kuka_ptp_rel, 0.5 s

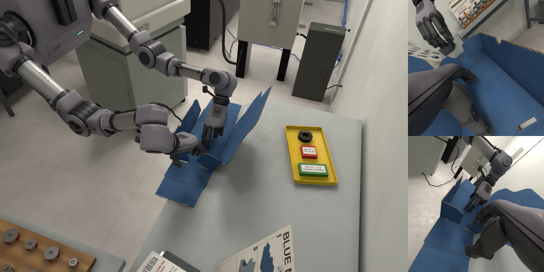R joints 49 2 70 43 -103 -70, 647 -170 913, 13 6 -99, 12 99 8, 48, tips 15 15 124, 23 77 125, 5 79 125, -14 79 122, -35 78 109. L joints 54 -11 41 32 -87 -78, 645 49 815, 2 -3 -100, -5 100 -3, 96, tips 15 12 122, 26 -105 124, 5 -106 125, -11 -40 66, -27 -38 60. Torso joints 390. Base. Camera 982 -754 1695, -29 64 -71, 91 42 1

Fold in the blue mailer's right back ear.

R: PTP_REL {A1 6.94, A2 -7.54, A3 -17.98, A4 -8.14, A5 5.61, A6 -10.45}
R: GRIP(36.6)
R: SET_thumb({thumb_x 0.1, thumb_y 5.1, thumb_z 0.0})
R: SET_index({index_x -0.1, index_y -3.3, index_z 0.1})
R: SET_middle({middle_x 0.0, middle_y -3.3, middle_z 0.1})
R: SET_ring({ring_x -0.4, ring_y -2.3, ring_z 0.0})
R: SET_little({little_x 0.5, little_y -2.0, little_z 0.2})
L: GRIP(87.8)
